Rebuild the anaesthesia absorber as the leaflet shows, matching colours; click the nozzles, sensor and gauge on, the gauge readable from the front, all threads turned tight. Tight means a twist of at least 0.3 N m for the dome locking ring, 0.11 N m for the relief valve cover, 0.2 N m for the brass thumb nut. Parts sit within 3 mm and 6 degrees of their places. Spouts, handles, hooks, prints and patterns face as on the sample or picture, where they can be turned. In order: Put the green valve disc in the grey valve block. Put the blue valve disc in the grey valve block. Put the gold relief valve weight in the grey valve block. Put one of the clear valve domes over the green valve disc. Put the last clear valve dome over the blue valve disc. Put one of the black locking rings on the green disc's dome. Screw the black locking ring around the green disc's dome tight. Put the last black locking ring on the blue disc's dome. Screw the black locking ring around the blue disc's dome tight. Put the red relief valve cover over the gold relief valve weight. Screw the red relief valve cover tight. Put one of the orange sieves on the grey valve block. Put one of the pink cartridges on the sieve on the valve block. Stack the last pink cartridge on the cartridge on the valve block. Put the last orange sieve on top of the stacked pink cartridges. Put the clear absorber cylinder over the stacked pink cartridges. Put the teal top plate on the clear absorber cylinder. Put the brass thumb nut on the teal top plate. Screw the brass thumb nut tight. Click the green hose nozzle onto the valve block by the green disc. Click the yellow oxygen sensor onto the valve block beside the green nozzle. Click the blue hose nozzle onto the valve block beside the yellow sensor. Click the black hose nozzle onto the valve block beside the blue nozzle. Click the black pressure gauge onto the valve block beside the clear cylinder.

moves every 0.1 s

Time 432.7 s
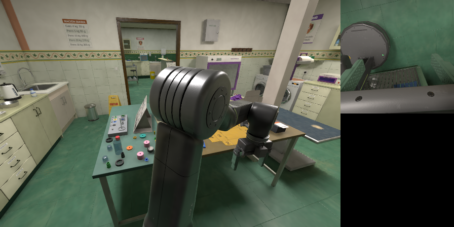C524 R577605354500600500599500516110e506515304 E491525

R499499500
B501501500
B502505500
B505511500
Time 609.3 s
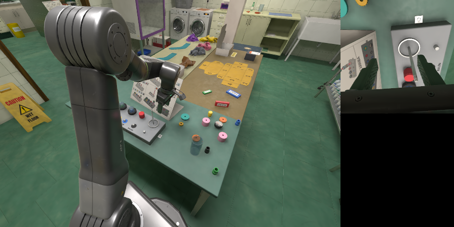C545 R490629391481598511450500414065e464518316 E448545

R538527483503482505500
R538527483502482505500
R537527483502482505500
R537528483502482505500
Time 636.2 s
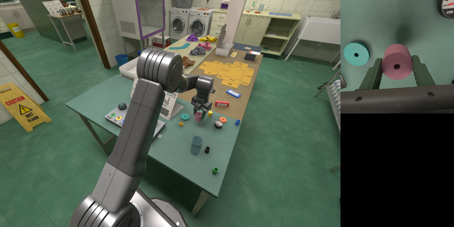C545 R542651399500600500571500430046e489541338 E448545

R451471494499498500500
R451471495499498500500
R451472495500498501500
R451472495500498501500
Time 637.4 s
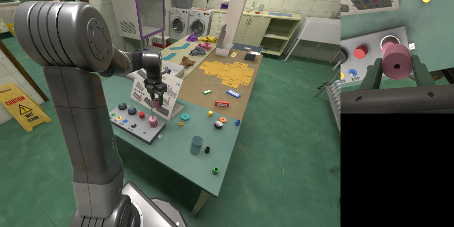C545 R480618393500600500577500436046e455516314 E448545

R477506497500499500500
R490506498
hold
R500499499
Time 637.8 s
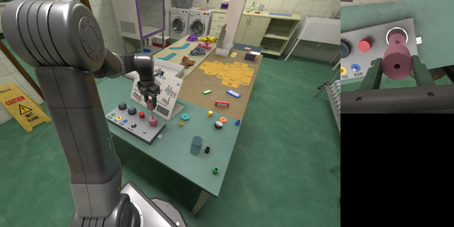C545 R472620393501600500578500437046e453516314 E448545

hold
R499500499
R499503499
R499506499
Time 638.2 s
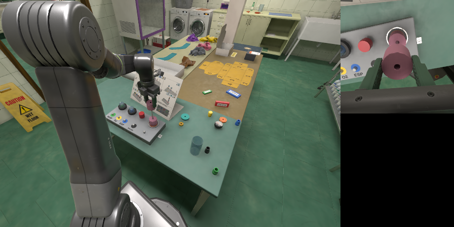C545 R472621393500600500578500437046e453516314 E448545

R500506499
R500505499
hold
hold
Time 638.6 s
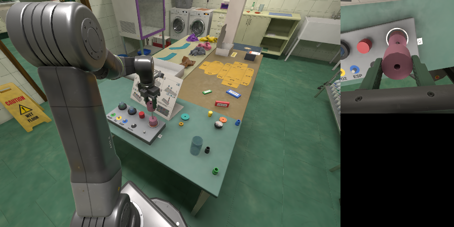C545 R472623393500600500578500437046e453516315 E448545

hold
R500506499
R500515499
R500525499
R500531499
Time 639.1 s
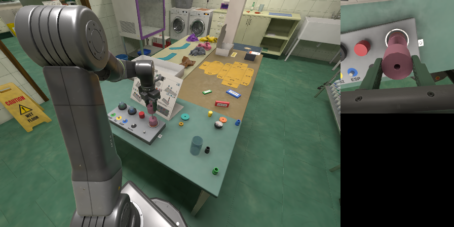C545 R472629393500600500578500437046e453518319 E448545

R500532499
R500528498
R499520498
R499512498
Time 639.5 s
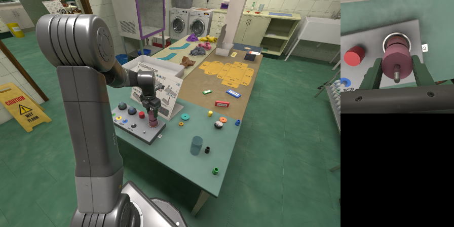C545 R472641392500600500578500437046e453522325 E448545

R500506499
hold
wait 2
R500499499500500500516
hold
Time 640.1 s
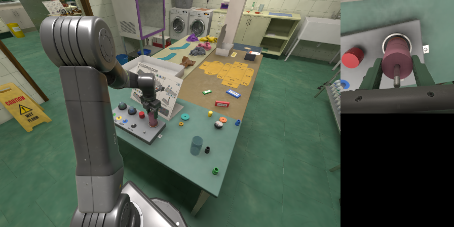C545 R472643392500600500578500437046e454522326 E448545

hold
hold
hold
hold
R500498499
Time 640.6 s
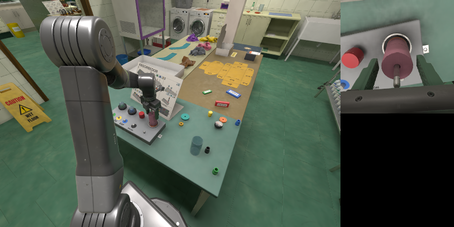C545 R472643392500600500578500437062e454522326 E448545

R500490499
R502480500500500500503
R507467500
R515460501
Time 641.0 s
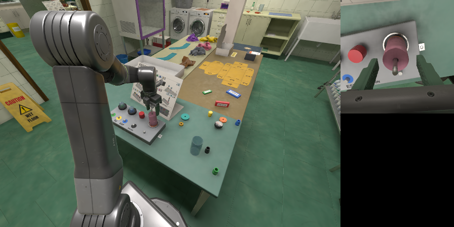C545 R474633393500600500578500437063e454520322 E448545

R529463503
R541475505500499500500
R549494506
R552510506
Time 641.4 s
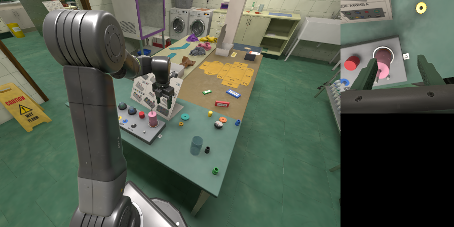C545 R492626395500600500579500438065e461519320 E448545

R553517506
R553518507
R553518507
R553518506500499500500
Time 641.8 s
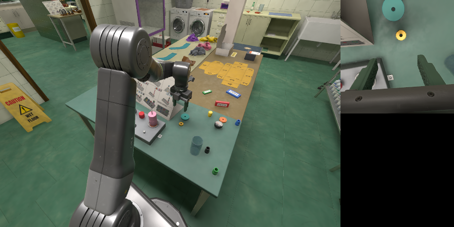C545 R515634398500600500579500438065e472527329 E448545

R553517506
R553517507
R553518507
R552518507
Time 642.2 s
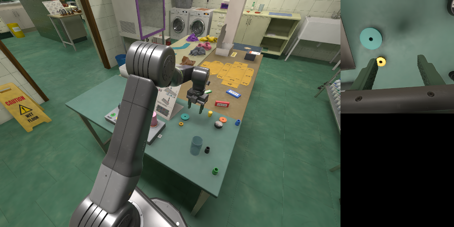C545 R538641402499600500579500439065e486537337 E448545

R552518507501499499500
R553517506
R553517506
R552518507
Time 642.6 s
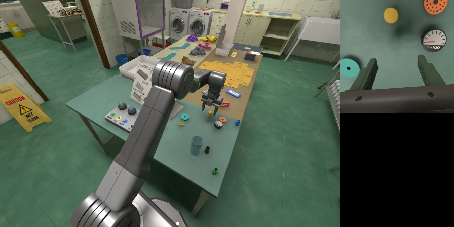C545 R561649405500600500580500440065e499552342 E448545

R552519507
R551520507500499499500
R546523506
R539526505
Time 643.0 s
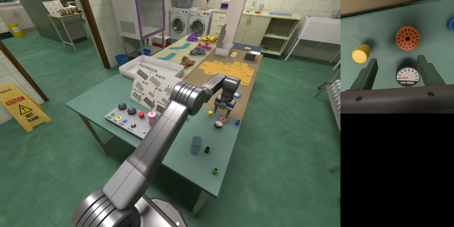C545 R582659407500600500580500440065e513574347 E448545

R527524504
R515519502
R505510501
hold
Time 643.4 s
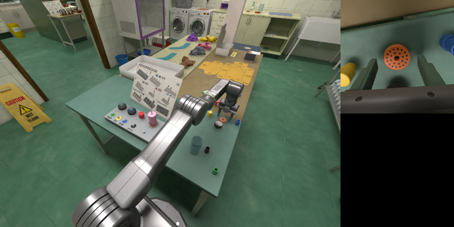C545 R588666408500600500580500440065e518589349 E448545

R499499499
R499499499
R499500499
R499504499
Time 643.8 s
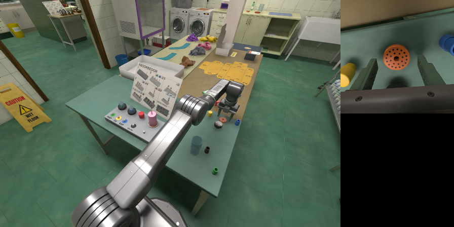C545 R588666408500600500580500440065e518589349 E448545

R498509499
R498511499
R498510500
R499506500
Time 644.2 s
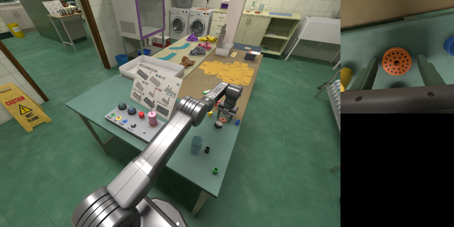C545 R588670408500600500580500440065e518591349 E448545

hold
hold
R499499499500500500475
hold
hold
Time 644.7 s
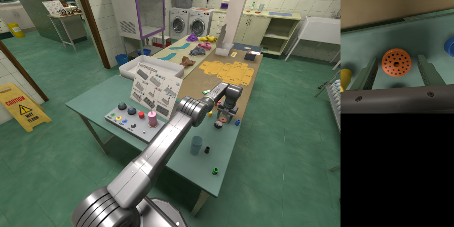C545 R588671408500600500580500440065e519592349 E448545

hold
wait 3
R498499499500500500493
hold
hold
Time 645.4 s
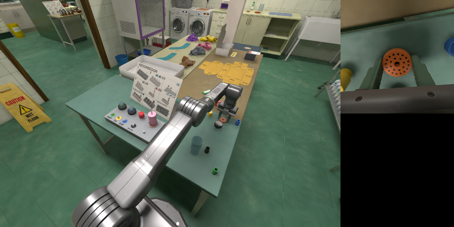C545 R588671408500600500580500440046e519592349 E448545

hold
hold
hold
R498499500
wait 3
R497491499500500500504
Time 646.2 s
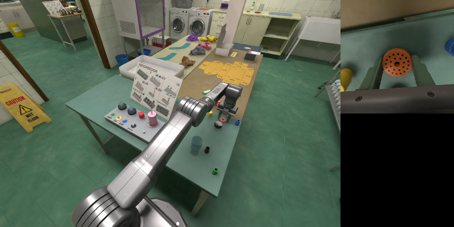C545 R588671408500600500580500440046e518592349 E448545

R494481498
R486470497500498500500
R477465496500497500500
R464467495500496500500
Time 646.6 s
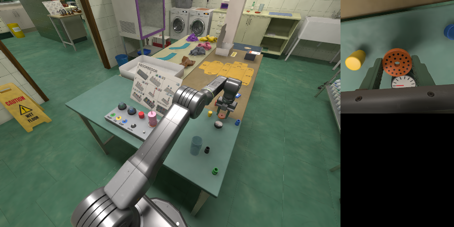C545 R581658407500600500582500443046e515578348 E448545

R455473494500496500500
R450477493500496500500
R448480492500496500500
R448481492499496500500
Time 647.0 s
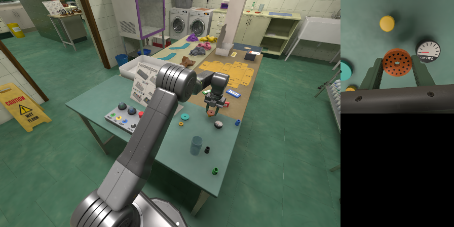C545 R563650405500600501585500447046e502555343 E448545

R449481492499495500500
R449481493500495501500
R449481492500496501500
R449481492500496500500
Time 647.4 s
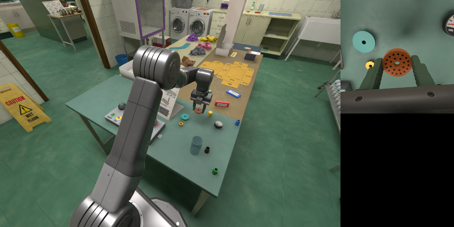C545 R538642402500600500589500454046e489540338 E448545

R448481493500496500500
R448481493500496500500
R449481492500495501500
R450481492500495501500
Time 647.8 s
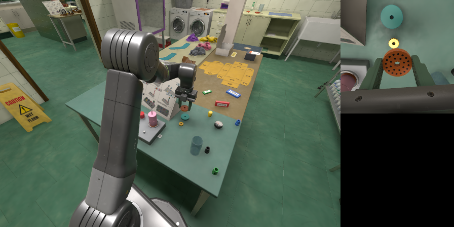C545 R517634399500600501592500460046e476529331 E448545

R450482492499496500500
R449482492499496500500
R449482492500496501500
R449482492500496501500
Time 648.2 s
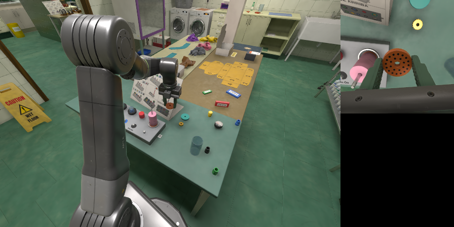C545 R495626396500600500594500465046e464521323 E448545

R449484492500496500500
R451490493500495500500
R455497493500496501500
R466505495500497501500
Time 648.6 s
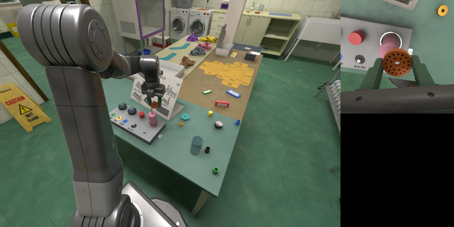C545 R475623393500600500596500471046e456517317 E448545

R478508496
R490506498
hold
hold
hold
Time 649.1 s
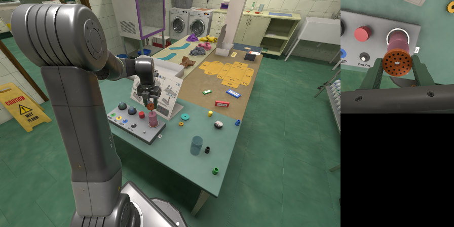C545 R471625393500600500596500472046e453517317 E448545

hold
hold
hold
R501499498
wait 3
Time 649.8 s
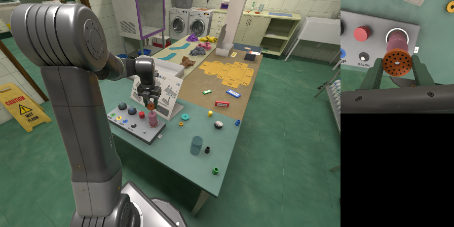C545 R472625393500600500596500472046e453517316 E448545

R499503499
R499507499
R500507499
R500505500
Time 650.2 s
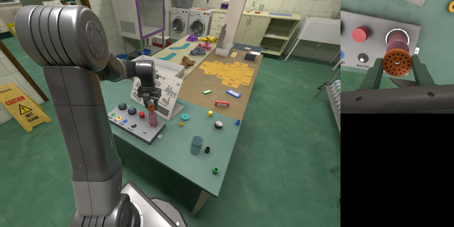C545 R472628393500600500596500472046e453517318 E448545

hold
hold
hold
R500506498
R500513498
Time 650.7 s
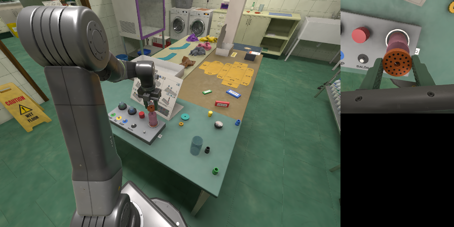C545 R472629393500600500596500472046e453518319 E448545

R500518499
R500519499
R499515499
R499510499
